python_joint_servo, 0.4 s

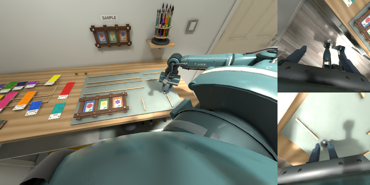R joints 94 99 -110 117 -98 76 -101, 300 -462 903, 0 0 -100, 87 50 0, 25. L joints 112 65 -86 126 -67 104 -116, 331 251 1129, 0 0 -100, 0 -100 0, 110. Torso joints 422. Base. Head -40 48. Camera 90 -51 1349, 51 -43 -74, -64 -77 0
right.servo_j([1.637, 1.733, -1.924, 2.046, -1.715, 1.319, -1.756])
right.gripper.move(0.025)
left.servo_j([1.963, 1.138, -1.494, 2.192, -1.176, 1.818, -2.030])
left.gripper.move(0.110)
torso.move(0.422)
base.move(0.000, 0.000, 0.000)
head.move(-0.698, 0.836)

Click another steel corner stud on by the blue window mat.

right.servo_j([1.619, 1.709, -1.936, 2.044, -1.730, 1.299, -1.730])
right.gripper.move(0.024)
head.move(-0.695, 0.835)
